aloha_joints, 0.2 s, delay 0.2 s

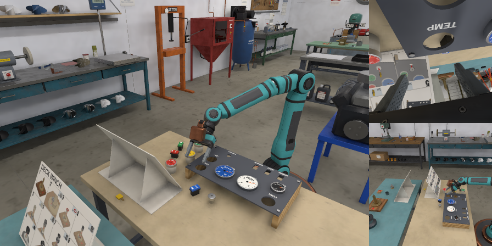R joints 28 -10 118 48 39 -67, 656 -193 963, 75 13 -64, -17 99 0, 82. Base. Camera 1383 393 1603, -67 -60 -44, -66 75 -1
[0.481, -0.170, 2.053, 0.834, 0.681, -1.161, 0.75, 0.000, 0.000, 0.000]

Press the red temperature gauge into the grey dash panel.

[0.634, -0.019, 1.929, 0.932, 0.819, -1.391, 0.75, 0.000, 0.000, 0.000]
